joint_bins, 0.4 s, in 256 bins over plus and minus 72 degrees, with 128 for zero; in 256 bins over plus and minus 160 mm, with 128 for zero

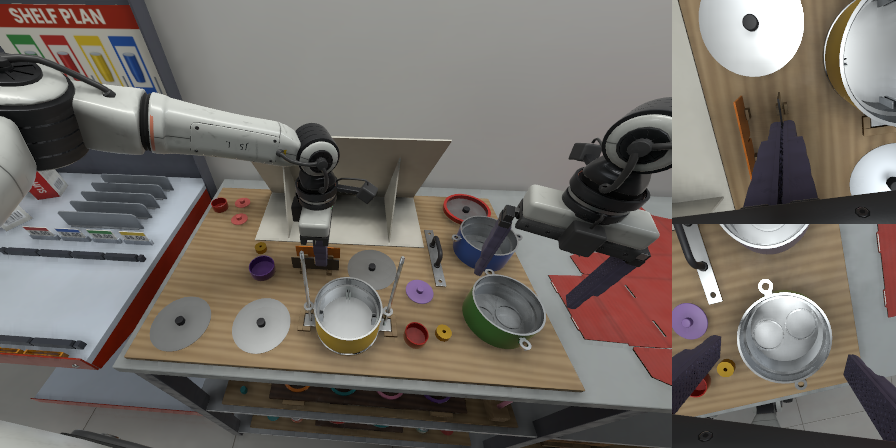R joints 118 43 -125 102 -72 72 -116, 465 -232 141, 0 0 -100, -24 -97 0, 128. L joints 99 26 -114 89 -81 70 -22, 496 127 64, 0 0 -100, -99 -15 0, 1. Torso joints 358. Base. Head 13 45. Camera 150 18 530, 69 15 -71, 22 -98 0

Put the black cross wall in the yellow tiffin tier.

128 128 128 128 128 128 128 255 139 127 134 140 135 136 139 1 129 128 128 128 128 128
